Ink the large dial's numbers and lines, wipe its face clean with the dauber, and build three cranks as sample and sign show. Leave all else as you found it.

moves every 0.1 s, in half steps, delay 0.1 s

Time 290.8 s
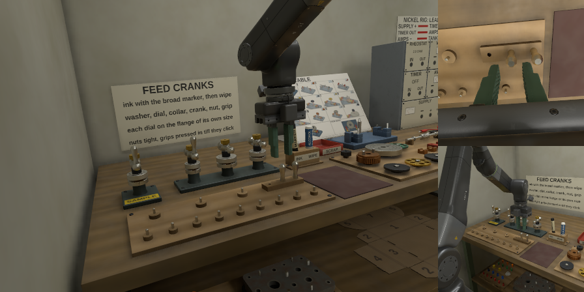C513 R532544410500600500593500537028e558428343

R502532498
R502542498
R502538498
R502524498
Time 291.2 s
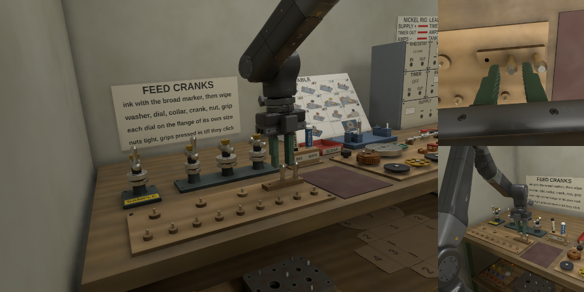C513 R532552410500600500593500537028e557430346

R502510500
hold
hold
R502498498500500500481
hold
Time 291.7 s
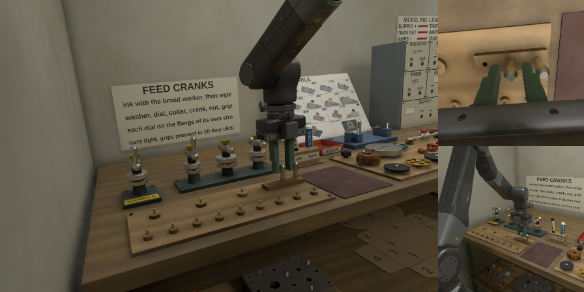C513 R532554410500600500593500537028e555431348

hold
hold
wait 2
R502486498500500500494
R498470500
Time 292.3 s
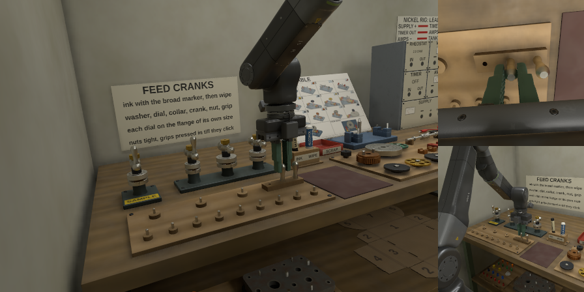C513 R532554410500600500593500537015e555431348

R482454511
R462442523
R447442532
R437446536
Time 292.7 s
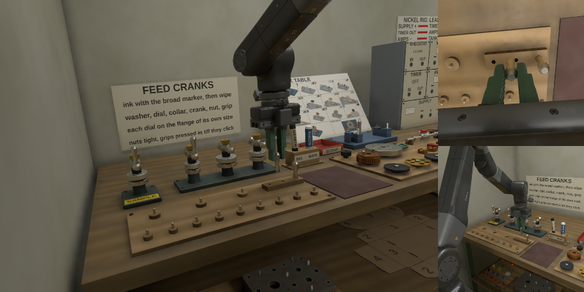C513 R528545413500600500593500537015e556430345

R434450538
R434450538
R436450540
R438454538
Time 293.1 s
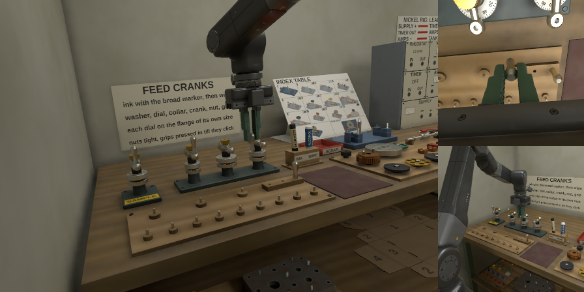C513 R514534421501600499593500537015e551433348

R450470529
R465488521
R484496511
hold
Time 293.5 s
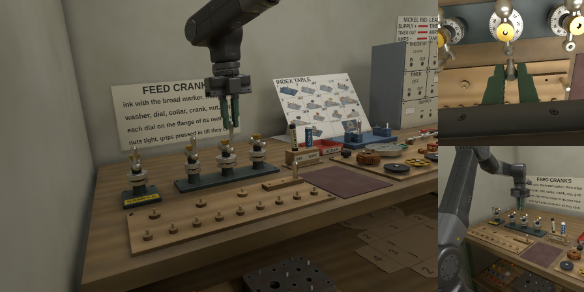C513 R502528428501600499593500537015e545439352

hold
R502498498
hold
R502506498502500500500
